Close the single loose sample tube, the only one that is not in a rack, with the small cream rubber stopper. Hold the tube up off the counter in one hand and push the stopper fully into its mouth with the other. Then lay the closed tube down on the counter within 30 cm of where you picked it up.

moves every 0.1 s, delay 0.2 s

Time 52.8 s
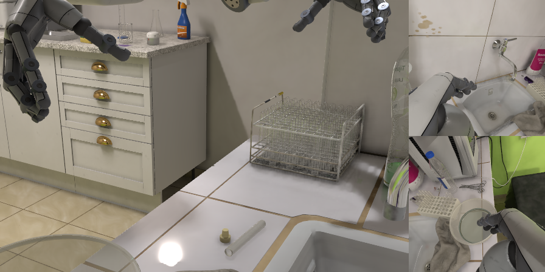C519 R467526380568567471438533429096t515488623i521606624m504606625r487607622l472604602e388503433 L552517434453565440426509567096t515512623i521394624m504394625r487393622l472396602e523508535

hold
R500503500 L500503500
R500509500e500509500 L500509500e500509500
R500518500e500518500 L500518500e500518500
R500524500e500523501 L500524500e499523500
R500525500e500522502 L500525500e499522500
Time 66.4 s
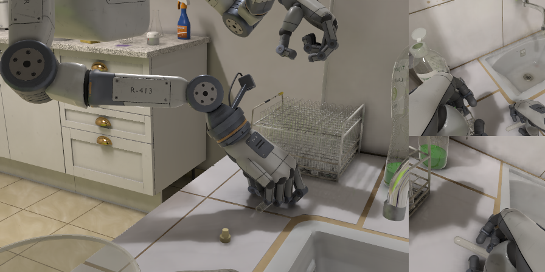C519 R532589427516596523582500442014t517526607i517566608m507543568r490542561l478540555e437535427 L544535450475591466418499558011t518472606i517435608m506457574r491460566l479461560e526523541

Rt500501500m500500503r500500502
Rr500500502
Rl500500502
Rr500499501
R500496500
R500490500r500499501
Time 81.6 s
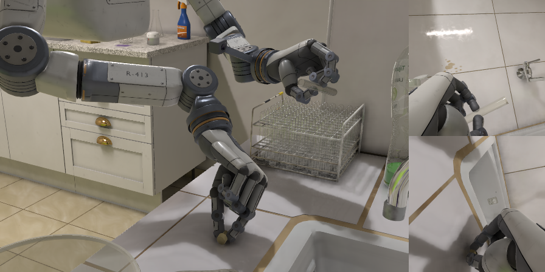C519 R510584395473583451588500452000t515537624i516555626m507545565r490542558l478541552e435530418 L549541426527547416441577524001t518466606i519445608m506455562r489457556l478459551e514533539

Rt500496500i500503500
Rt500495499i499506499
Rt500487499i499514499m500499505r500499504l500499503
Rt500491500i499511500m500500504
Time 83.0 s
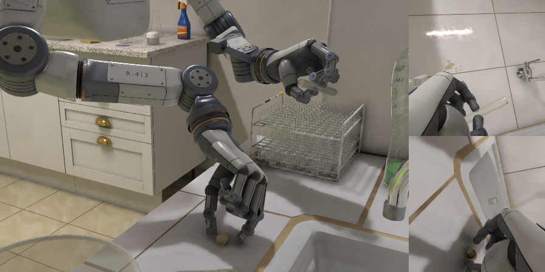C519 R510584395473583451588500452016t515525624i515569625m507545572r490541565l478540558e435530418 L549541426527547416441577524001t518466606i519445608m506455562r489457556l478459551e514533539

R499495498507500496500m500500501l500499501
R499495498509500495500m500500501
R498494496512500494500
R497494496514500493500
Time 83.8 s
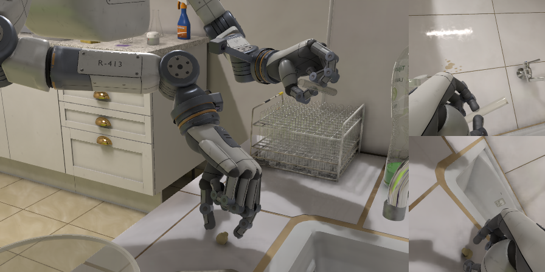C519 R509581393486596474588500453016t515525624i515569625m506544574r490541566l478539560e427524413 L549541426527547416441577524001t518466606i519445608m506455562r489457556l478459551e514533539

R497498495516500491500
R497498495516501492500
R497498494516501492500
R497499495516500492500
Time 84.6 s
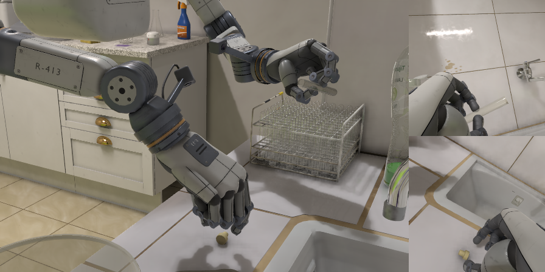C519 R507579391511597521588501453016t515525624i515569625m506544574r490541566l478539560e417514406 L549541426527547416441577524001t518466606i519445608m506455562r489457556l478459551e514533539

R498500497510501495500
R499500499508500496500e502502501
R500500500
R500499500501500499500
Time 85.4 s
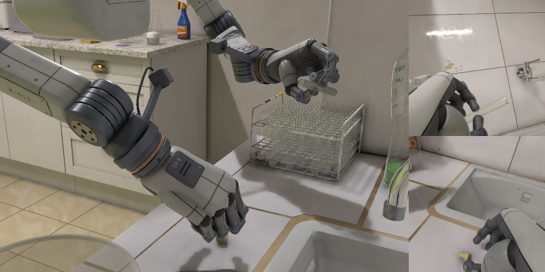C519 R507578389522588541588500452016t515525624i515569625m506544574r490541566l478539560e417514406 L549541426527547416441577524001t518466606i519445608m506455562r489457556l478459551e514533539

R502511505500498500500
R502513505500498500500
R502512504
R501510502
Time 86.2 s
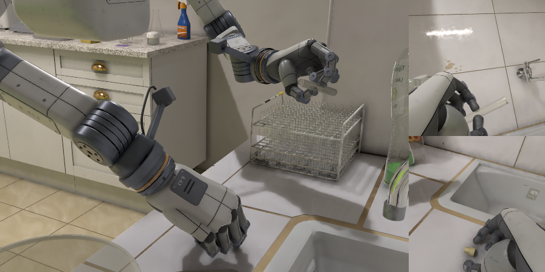C519 R508585391522588542589500454016t516525624i515568625m506544574r490541566l478539560e420519409 L549541426527547416441577524001t518466606i519445608m506455562r489457556l478459551e514533539

Rt500507499i501494499m500500497r500500497l501501497
Rt500508499i501493499
R499501501t499506499i500495499m500500497r500500497l501500497
R499499501t499505499i500496499m500500497r500500497l501500498 Lt500496499
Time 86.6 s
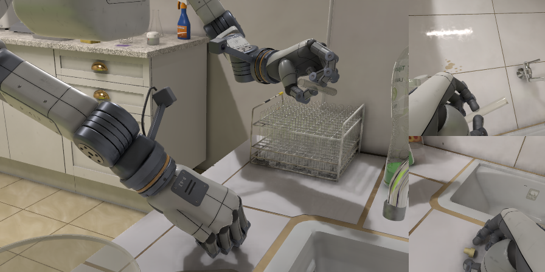C519 R508585391522588542589500454012t516527624i516565625m506544573r490541564l479539559e420519409 L549541426527547416441577524001t518466606i519445608m506455562r489457556l478459551e514533539

Rt499504499i500497499m500500497l501500498
Ri500498500m500500497r500500497l500500498
Rt500500501i500501501m500500497l500500498
R500500500r500501499l500501499
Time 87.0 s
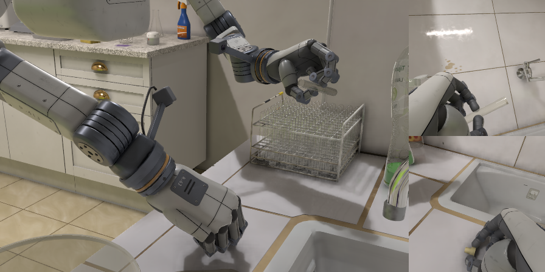C519 R508585391521588542589500454004t516532623i516560624m506544569r490541561l479540555e420518409 L549541426527547416441577524001t518466607i519445608m506455562r489457556l478459551e514533539

Ri500499500m500501500
Rt500502500i500498500m500500501r500501501
Rl500500501
Ri500498500m500500501
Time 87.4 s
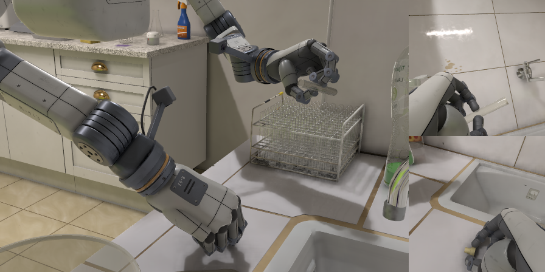C519 R508585391522588541589500454005t516532624i516561625m506544566r490541559l479540554e420518409 L549541426527547416441577524001t518466607i519445608m506455562r489457556l478459551e514533539

Rt500502499i500497499
Rt500503499
hold
R500499500 L499500500
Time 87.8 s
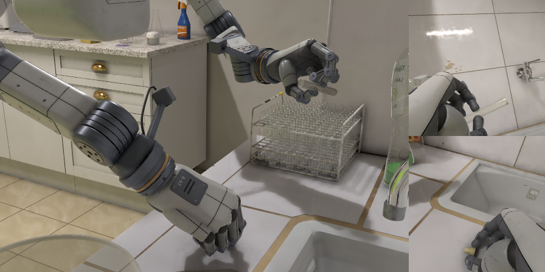C519 R508585391521588542589500454004t516533624i516560625m506544567r490542560l478540554e420518409 L549541426527547416441577524001t518466607i519445608m506455562r489457556l478459551e514533539

R500493500 L496502499
R500485500 L491505497
R498477500 L486507494499500501500
R496472502500502501500 L482509493
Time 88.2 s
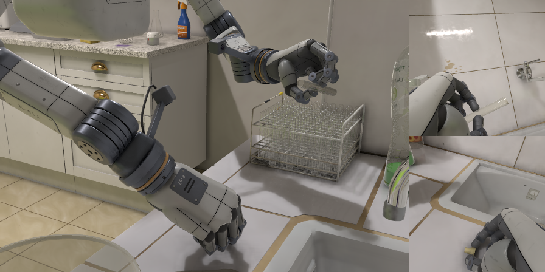C519 R508583392521588542589500454004t516533624i516560625m506544567r490542560l478540554e419518408 L548542426527547416441577524001t518466607i519445608m506455562r489457556l478459551e514533539

R493469504498506504500 L478511492499500501500
R490468507496511508500e481471490 L474513490499500501500e488506490
R488464508494514509500i500497499e482472492 L470515489499500502500e486506487
R487461509494516509500t500504499i501496499e485473494 L469516488
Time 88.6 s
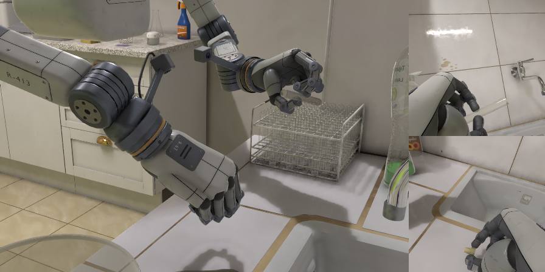C519 R506572392521590539587501451003t516533624i516560625m506544567r490542560l478540554e413509404 L541545423527547416440577523001t518466607i519445608m506455562r489457556l478459551e510535536

R488462509494515509500t500505499i501495499m500500499r500500499l500500499 L470515488499499501500
R490465509495514508500t500506499i501494499m500500498r500501498l500501498 L471514489499499501500
R495473510496512507500m500500497 L475513490499500502500
R500482511497508505500i500494498r500501498l500501498 L480511492t500495497
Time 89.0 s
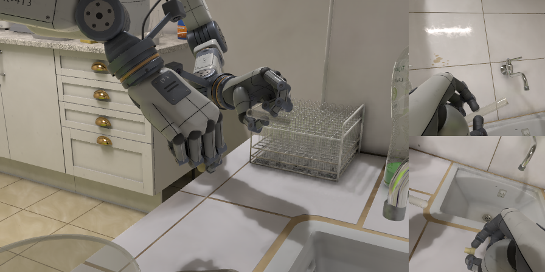C519 R500556396515595527574507433003t516534624i516559625m506544567r490541560l478540554e407498401 L528552418526546415438576522001t518466607i519445608m506455562r489457556l478459551e503538530

R507493512499504503500t501507498i501493498m500501498r499501498 L484509494
R510502512i501493498 L488506495
R508503508t500505499i500496499 L493503497
Rt500503499i500498499m500499501r500499501l501499501
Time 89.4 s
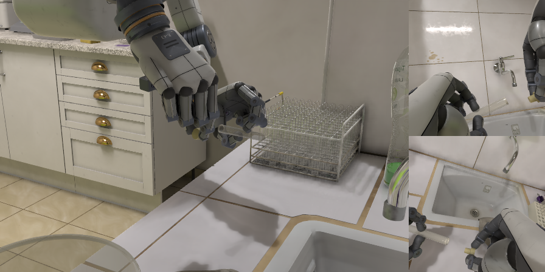C519 R500548400511597520564508424002t515534624i516558625m506544564r490543557l478542552e410500401 L519557414526545415437575521001t518466606i519445608m506455562r489457556l478459551e497539526

Rm500499503r500499502l501499502
R500501500m500499503r500499503l501499502
R500501501499501500500
R500499503496504502500 L500500500499500500500
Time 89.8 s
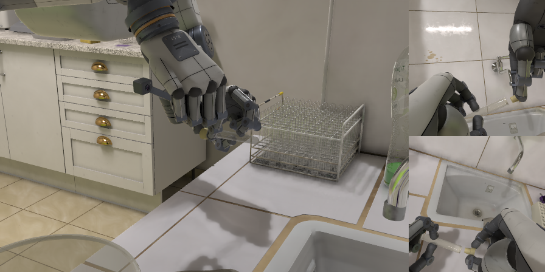C519 R502549402511597521564509424003t515533624i516559625m507544565r490542558l478541552e412503402 L517558414526546415437575521001t517466606i519445608m506455562r489457556l478459551e496539525

R500497506494508503500
R502498506495506501500
R502500504
hold
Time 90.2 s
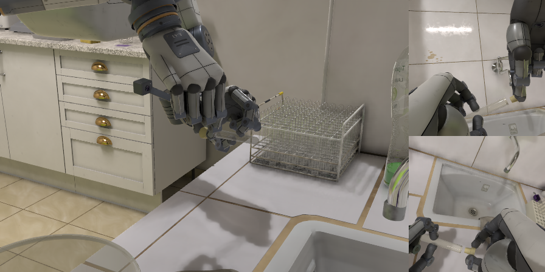C519 R502548403510598515559506420003t515533624i516560625m507544567r490542560l479540554e415506402 L517558414526545414437575520001t517466606i519445608m506455562r489457556l478459551e496539525

R501500500
hold
hold
hold
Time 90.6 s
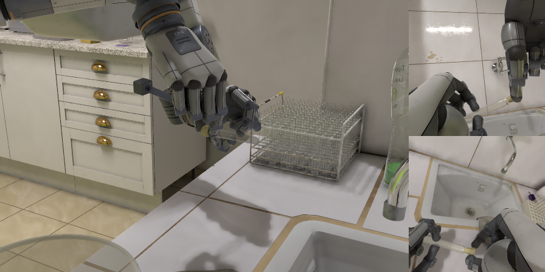C519 R502548404511599513558504418003t515533624i516560625m507544567r490542560l479540554e416508403 L517558414526545414437575520001t517466606i519445608m506455562r489457556l478459551e496539525

hold
R501501501
R501501502
hold
R501500501
hold
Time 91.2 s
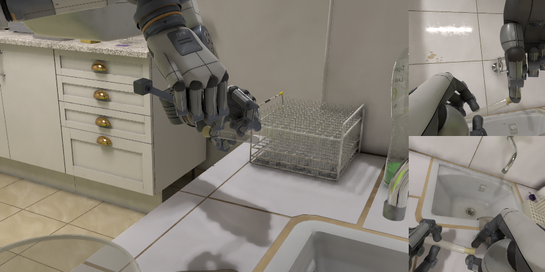C519 R503549404510599513558505418003t515533624i516560625m507544567r490542560l479540554e417508403 L517558414526545414437575520001t517466606i519445608m506455562r489457556l478459551e496539525

hold
R501501501
R502501502
R503501502
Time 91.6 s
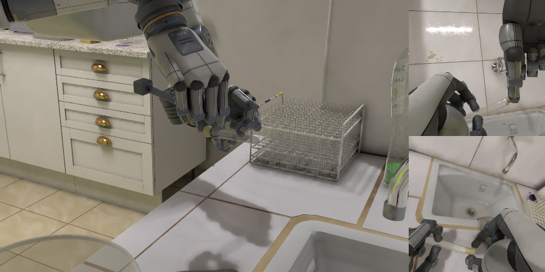C519 R503549405510599513558505419003t515533624i516560625m507544567r490542560l479540554e417509403 L517558414526545414437575520001t517466606i519445608m506455562r489457556l478459551e496539525

R503501502
hold
hold
hold
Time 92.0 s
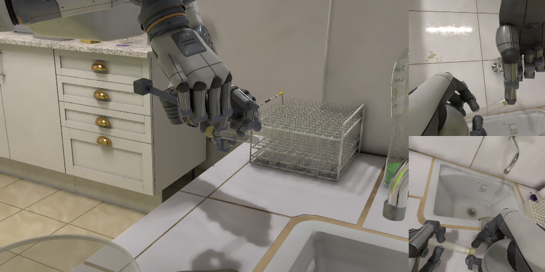C519 R504549406510599513558505419003t515533624i516560625m507544567r490542560l479540554e418510403 L517558414526545414437575520001t517466606i519445608m506455562r489457556l478459551e496539525

Rt500502500i500498500m500500501
Rt501500500i500499500m500500501
Rt500498500i500502500m500500499
Rt500496500i500504500m500500499
Rt500494500i500507500m500500502r500500502l500500501
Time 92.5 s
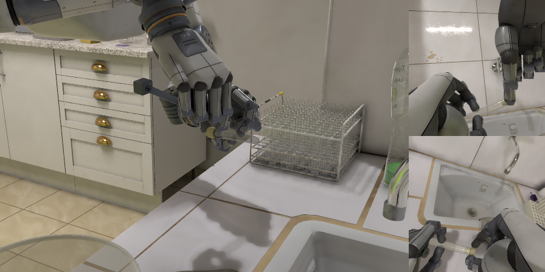C519 R504549406510599513558505419004t515533624i516560625m507544567r490542560l479540554e418510403 L517558414526545414437575520001t517466606i519445608m506455562r489457556l478459551e496539525

Rm500499503r500498503l500499503
Rt500496500i499504500m500498504r500499504l500499504
Rm500499503r500499503l501499504
Rr500500502l501500502
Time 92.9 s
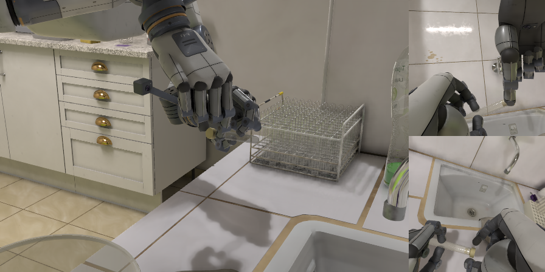C519 R504549406510599513558505419012t515527624i516567625m507543569r490541561l478540555e418510403 L517558414526545414437575520001t517466606i519445608m506455562r489457556l478459551e496539525

R499500500m500500502r500500502l501500502
R498498499m500500502l500500501
R497494497m500501502
R495489495
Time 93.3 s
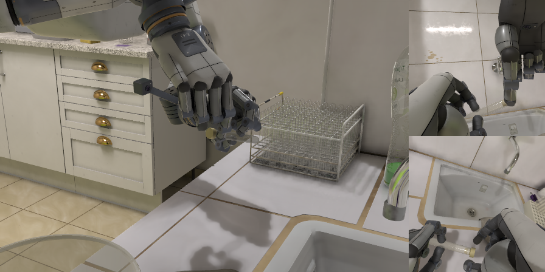C519 R504549406510599513558505419015t515525624i515568625m507542572r490540565l479539559e418510403 L517558414526545414437575520001t517466606i519445608m506455562r489457556l478459551e496539525

R493486494500501501500
R494489495m499501501
R497494497500500500500
hold
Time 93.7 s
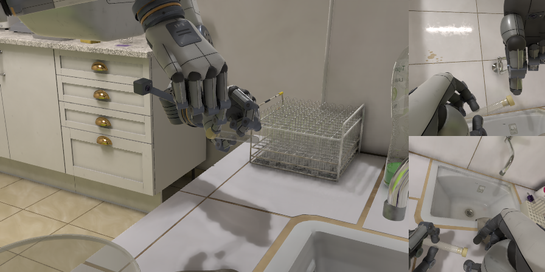C519 R502545404510599513557505418015t515525624i515569625m507543573r490540566l478539560e416507402 L517558414526545414437575520001t517466606i519445608m506455562r489457556l478459551e496539525

hold
hold
Rt500498501i500503500m500500501
Rt500484502i500519500m500502509r500499505l501500501
Rt499464498i500541493m498526534r499509529l501500515
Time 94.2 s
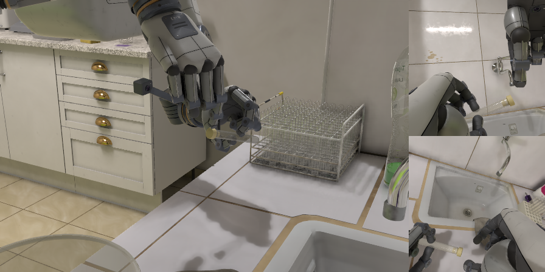C519 R501544403510599513557505418016t515525624i515569625m506543574r490540566l478539560e416505402 L517558414526545414437575520001t517466606i519445608m506455562r489457556l478459551e496539525

Rt500450487i501551484m497565538r496545548l497521540
Rt500456481i503539482m497579520r497578535l492563538
Ri504521488m500556501r499572510l489582506
Rt500489491i505508495m501525494r500541493l491561483
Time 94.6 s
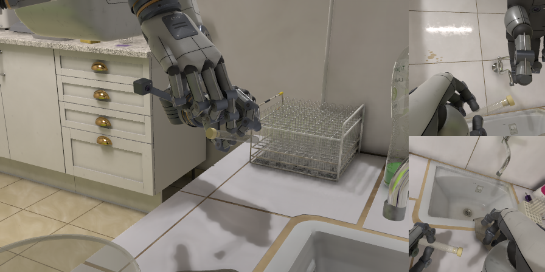C519 R501544403510599513557505418096t515481620i516617615m503587616r488565610l477548592e416505402 L517558414526545414437575520001t517466606i519445608m506455562r489457556l478459551e496539525

Rm501510496r501517492l499524484
Rr500510494l502506494
R502500500501497501500t500508506i500489509m500496504r500499503l504495506 L500500500500500501500t502492496i502508495m500500501r500500501l501500501
R504501501503492502500t500512509m500493506r500492507 L500500500499500502500t503487493i503513492
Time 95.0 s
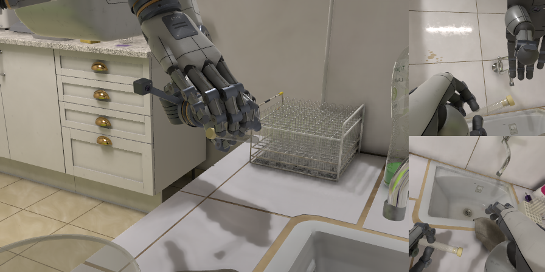C519 R501544403510599513557505418096t515464607i521630607m504629610r487625607l468622587e416505402 L517558414526545414437575520001t517466606i519445608m506455562r489457556l478459551e496539525

R506502502505487503500t500507506i500499500m500498500r500494505l501497503 Lt503485492i503514491
R507502502506484504500t500507504i500497501m500496501r500496503l501498502 L500501500498500502500t502484492i503515491r500499499l500500499
R508502502506483504500t500499499i500497502m500495504r500498502 L500501500498500502500
R508502503506483503500t500499499i500496503m500497503 L501500500498500502500i503515490
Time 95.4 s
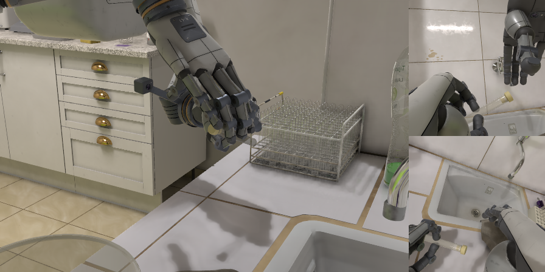C519 R503544404504598519568511428096t515473614i521623613m504625612r487621612l472617593e417505401 L517558414525544414435574519000t519465606i519445608m506455563r490458557l478459552e496539525

R508502503506483503500t500499500i500498502m500497503 Lm500500499
R508503503506483504500
R508503503506483504500t500501501
R508503503506483504500t500504502i500496502m500498501
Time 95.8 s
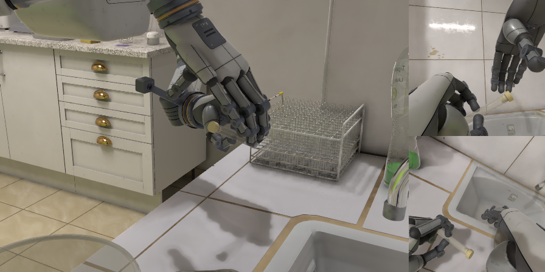C519 R506545405493596527583521449096t515474615i521619616m504620617r488619614l472616593e421505400 L517558414524543413434573518000t519465606i519445608m506455563r490457556l478459551e496539524

R508502503506483504500t501514506i500492504m500495502
R508502504506483504500t501500500i500501500m501500500
R508502504506483504500t500496498m500502500
R508503503506483504500
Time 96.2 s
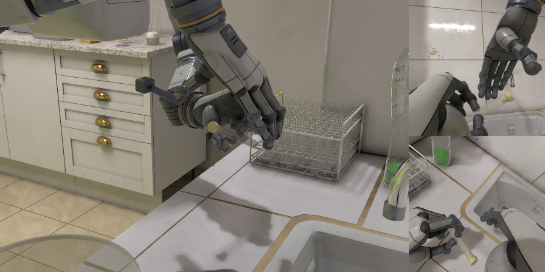C519 R509546407478592533592531474096t515482619i521613619m504616618r488619614l472616593e429508401 L517558414524543413434573518000t519465606i519445608m506455562r490457556l478459551e496539524

R508502503506482504500
R508502503506482504500
R507503503505483504500
R507503504505483504500
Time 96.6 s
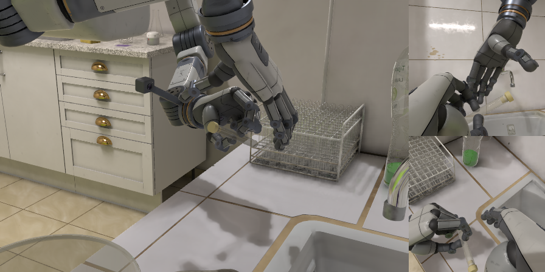C519 R512547408464587534593538502096t515475616i521618617m504619618r488619614l472616593e441509402 L517558414524543413434573518000t519465606i519445608m506455562r490457556l478459551e496539524

R506503504506483504500
R506502503506483504500
R506502503506483504500
R505503503506483504500
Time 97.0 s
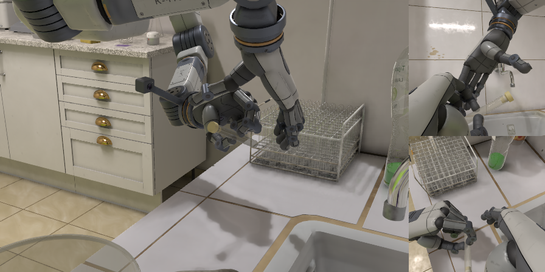C519 R514548410450581530586542529096t515475616i521618617m504619618r488619614l472616593e453508404 L517558414524543413434573518000t519465606i519445608m506455562r490457556l478459551e496539524

R504503503506483504500
R504503502505484503500
R503506504504487502500
R500512507502492502500
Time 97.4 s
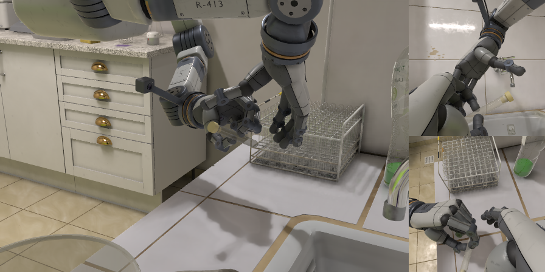C519 R516549411439575523573543553096t515475616i521618617m504619618r488619614l472616593e467504409 L517558414524543413434573518000t519465606i519445608m506455562r490457556l478459551e496539524

R496515507501496501500
R491515505
R491511503
hold
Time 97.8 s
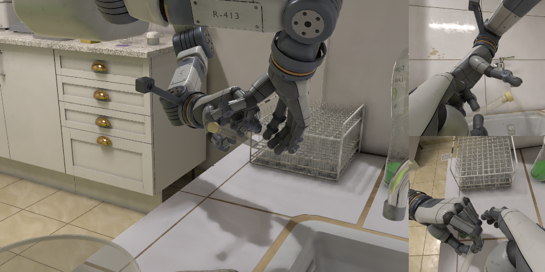C519 R515554413435573519565543562096t515475616i521618617m504619618r488619614l472616593e473503413 L517558414524543413434573518000t519465606i519445608m506455562r490457556l478459551e496539524

L500500500
hold
hold
R499501500497501503500t500505503i500494504m500494504r500495503l500495504
R499501500495501506500
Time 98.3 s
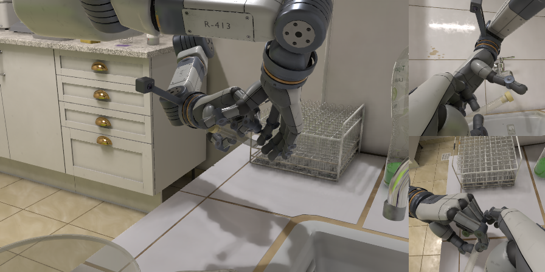C519 R513556414435574519566542562096t515475616i521618617m504619618r488619614l472616593e470506412 L517558414524543413434573518000t519465606i519445608m506455562r490457556l478459551e496539524

R500500501496501504500r500495503l500496503
R500500500t500502501
Ri500499500m500499500r500499501l500499501
Rt500502500i500497501m500498500
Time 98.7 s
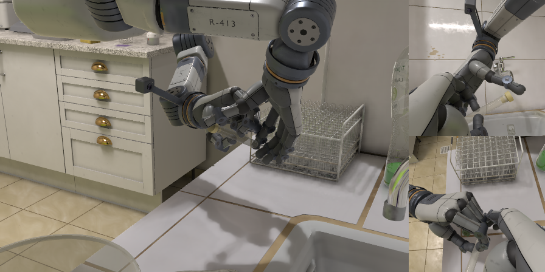C519 R513556414431571516564549559096t515480618i521613621m504614622r488614617l472611597e471505413 L517558414524543413434573518000t519465606i519445608m506455562r490457556l478459551e496539524

Rt500500501i500493503m500493503r500495503l500494504
Rt500510505i500489504m500488503r500488504l500490506
R501500501t500511505r500488503l500491506
R501501501t500511504i500503499m500498501r500497501l500498502
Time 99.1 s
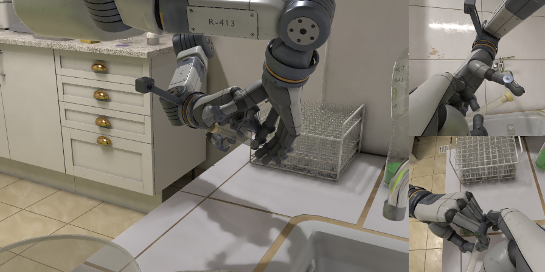C519 R513556414431571516564549559096t515481619i521609622m504611623r488612619l472609599e471505413 L517558414524543413434573518000t519465606i519445608m506455562r490457556l478459551e496539524

R501501501t500503501i500495502m500499501r500493500l500497502
Rt500507502i500491502m500497501r500493500l500494503
Rt500511503i500488503m500495500
Rt500514503i500490502
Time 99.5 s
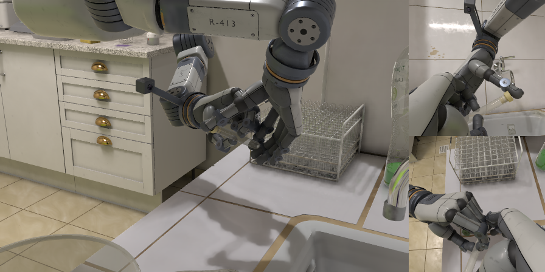C519 R513556414431571516564549559096t515486622i521606624m504603625r488602622l472601604e471505413 L517558414524543413434573518000t518465606i519445608m506455562r490457556l478459551e496539524

Ri500494501
L500499500500500501500
Rt499509502i499500500m501499500r500499500l501499500
R501501501t499513503i499497500m501497500
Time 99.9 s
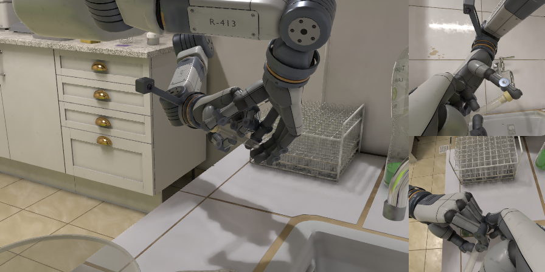C519 R513556414431571516564549559096t516487622i521598626m503601625r488595622l472596607e471505413 L517558414524543413434573518000t518465606i519445608m506455562r490457556l478459551e496539524

Rt499520504i499493502m501495501
Rt499524504i499490502m501493501 L499500499
Rt499523504
Rt499525503i499489501m501492500
